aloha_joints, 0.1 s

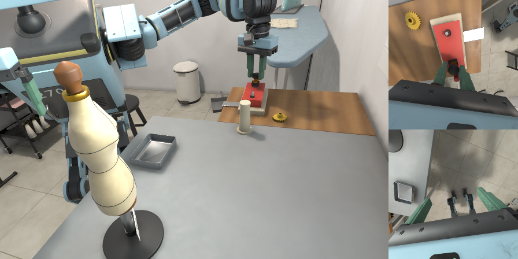R joints 152 10 -90 81 -65 98 -106, 498 5 192, 0 0 -100, 0 -100 0, 110. L joints 88 115 -50 103 105 -91 -62, 305 629 91, -1 0 -100, -82 -57 1, 28. Torso joints 261. Base. Camera 1003 292 410, -82 14 -56, 23 97 -10
[1.532, 2.008, -0.877, 1.792, 1.840, -1.594, -1.083, 0.26, 2.656, 0.167, -1.571, 1.420, -1.132, 1.710, -1.857, 1.00, 0.261, 0.000, 0.000, 0.000]

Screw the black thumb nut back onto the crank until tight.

[1.531, 2.005, -0.876, 1.788, 1.837, -1.591, -1.086, 0.12, 2.655, 0.165, -1.571, 1.417, -1.132, 1.710, -1.859, 1.00, 0.261, 0.000, 0.000, 0.000]
